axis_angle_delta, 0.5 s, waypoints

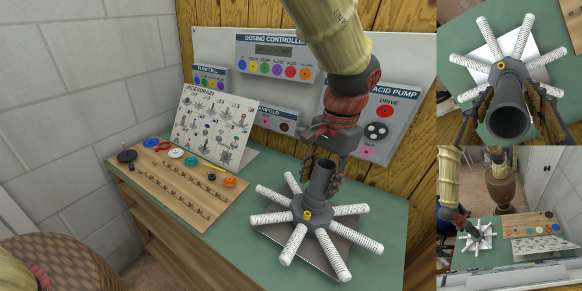R 574 -393 182, 1 -1 -100, 59 81 0, 58. Base. Camera 113 -348 571, 73 39 -56, 45 -89 -3

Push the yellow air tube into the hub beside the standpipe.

position: 0.4 1.3 12.0; rotation: 0.32 0.49 -0.81 0.4
base: 0.0 0.0 0.0
